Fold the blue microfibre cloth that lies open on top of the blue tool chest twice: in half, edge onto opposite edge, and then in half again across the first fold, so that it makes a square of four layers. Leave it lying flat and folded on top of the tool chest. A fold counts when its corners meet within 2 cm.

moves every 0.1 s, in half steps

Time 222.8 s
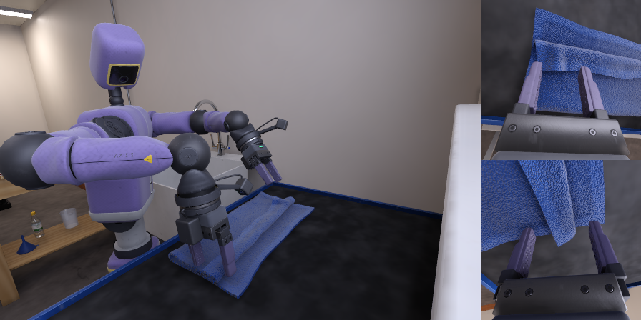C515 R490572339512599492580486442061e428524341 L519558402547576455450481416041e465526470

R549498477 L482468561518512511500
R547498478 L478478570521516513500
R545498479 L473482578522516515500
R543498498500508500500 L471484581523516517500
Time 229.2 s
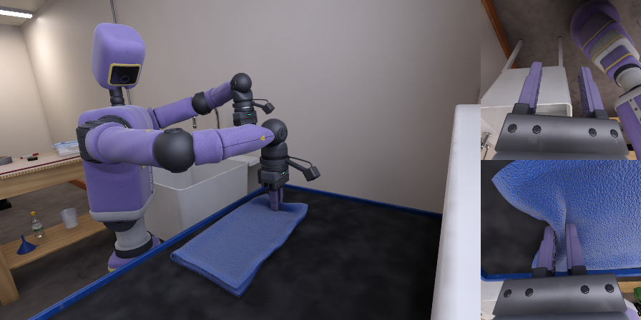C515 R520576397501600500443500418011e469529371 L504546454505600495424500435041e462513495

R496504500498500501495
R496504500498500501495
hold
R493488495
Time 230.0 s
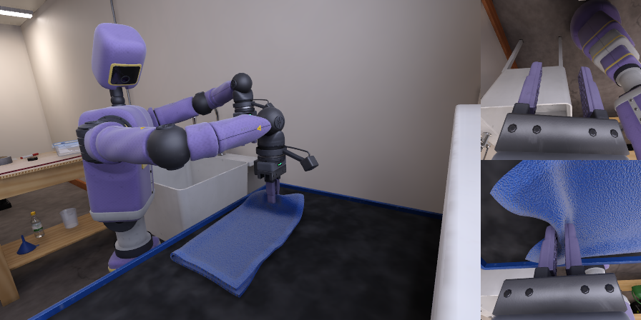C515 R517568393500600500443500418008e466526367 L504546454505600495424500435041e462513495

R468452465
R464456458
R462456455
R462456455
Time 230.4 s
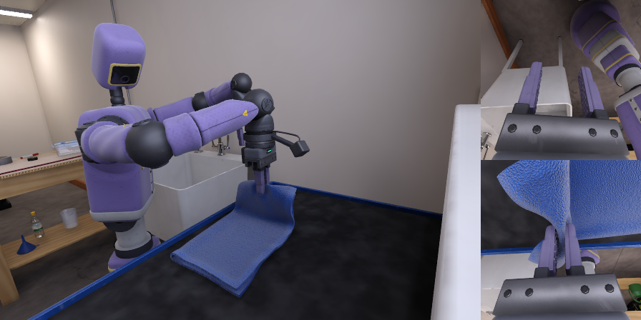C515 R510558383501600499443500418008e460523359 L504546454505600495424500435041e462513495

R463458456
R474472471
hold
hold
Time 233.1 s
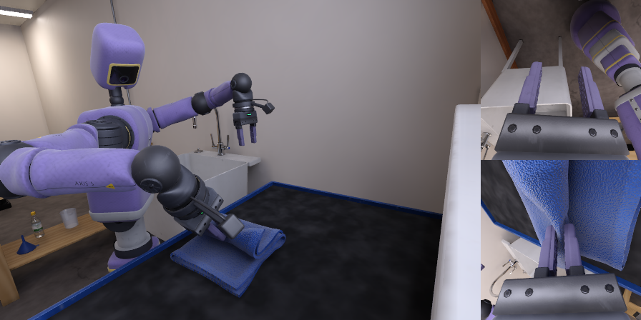C515 R491567354539580546449561439008e417525339 L504546454505600495424500435041e462513495

R484514484
hold
R498498504502500499500
hold
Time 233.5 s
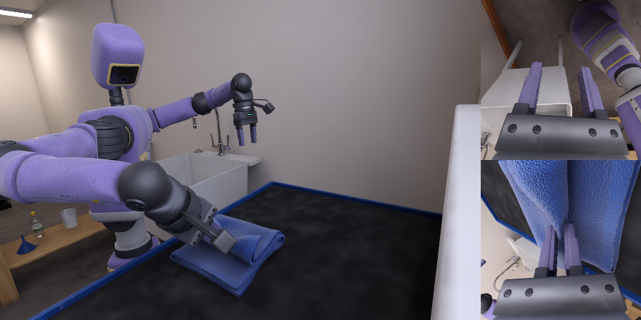C515 R490568353541577549451564441008e415525339 L504546454505600495424500435041e462513495

hold
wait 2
R497498502500500500540
R497498502500500500540
R498498504500500500540
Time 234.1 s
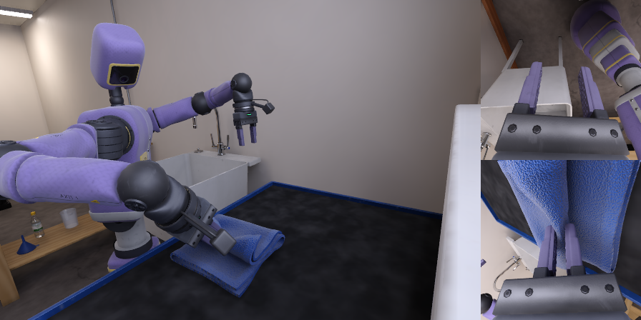C515 R490568353541577549450564441017e415525339 L504546454505600495424500435041e462513495

R499498503500500500535
hold
R497498502
hold
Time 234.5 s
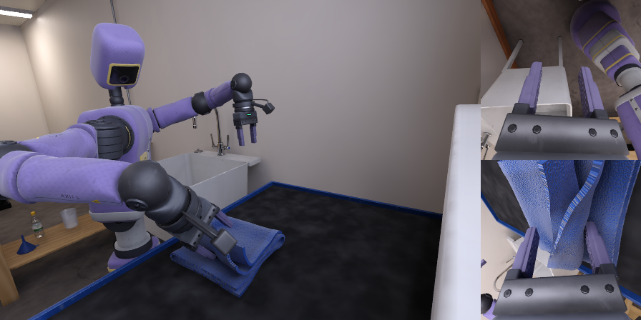C515 R490568353541577549450564441052e415525339 L504546454505600495424500435041e462513495

R496500500491496505500
R493504495480492514500
R491506492472492519500
R490506490470492520500
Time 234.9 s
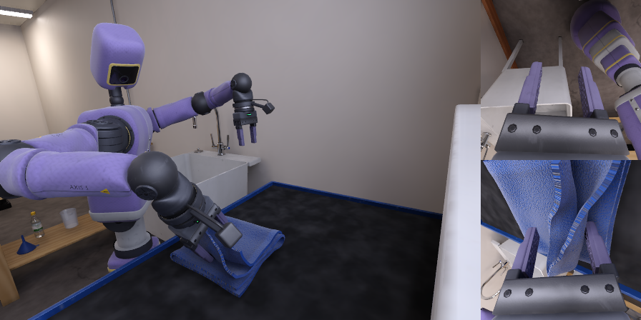C515 R489569351532586540448551431052e418525339 L504546454505600495424500435041e462513495

R487504489470492520500
R484506484470496520500
R481506479470498520500
R479504475470500520500
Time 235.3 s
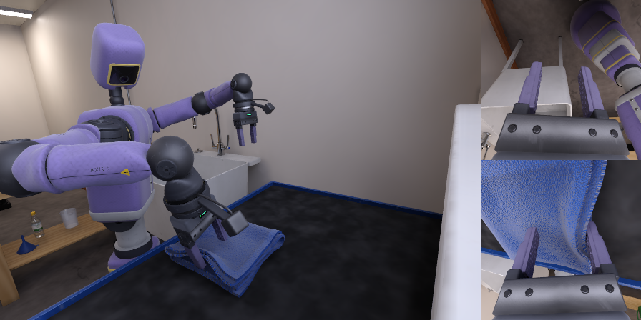C515 R486571347517597520445526420052e421525340 L504546454505600495424500435041e462513495

R476504470473500518500
R470502464476500514500
R468488461478500510500
R471470461482500506500
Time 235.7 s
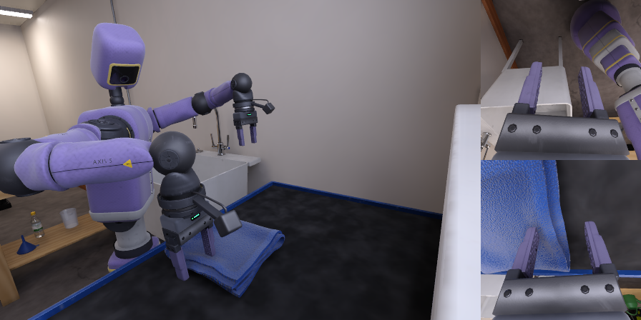C515 R481570339506600501443504418052e421525340 L504546454505600495424500435041e462513495

R484446477484500496500e492502498
R500424496485500486500e497504499
R508410507487500482500
R511408507487500482500
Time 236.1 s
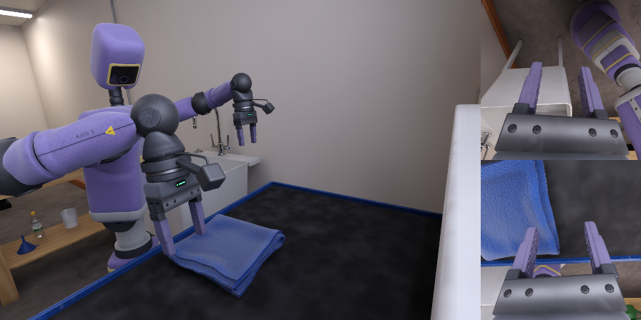C515 R480555336514598490443500417052e419524340 L504546454505600495424500435041e462513495

R508436507490500487500
R503474505
R499494503
hold
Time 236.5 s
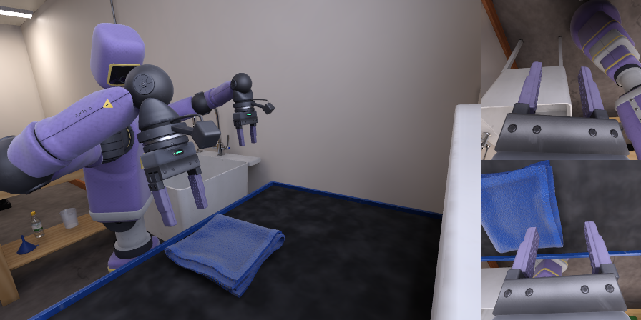C515 R482547337520597486443499418052e421524340 L504546454505600495424500435041e462513495

hold
hold
hold
hold
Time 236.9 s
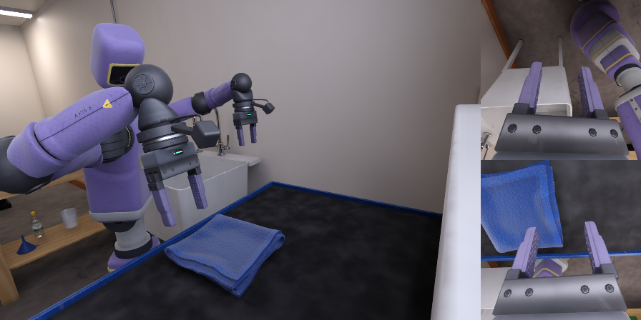C515 R482547337520597486443500418052e421524340 L504546454505600495424500435041e462513495

hold
hold
hold
hold
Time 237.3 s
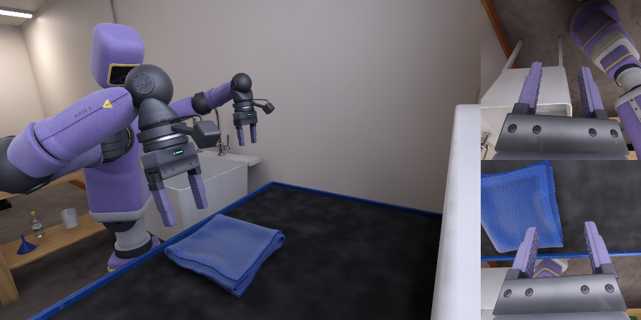C515 R482547337520597486443500418052e421524340 L504546454505600495424500435041e462513495

done
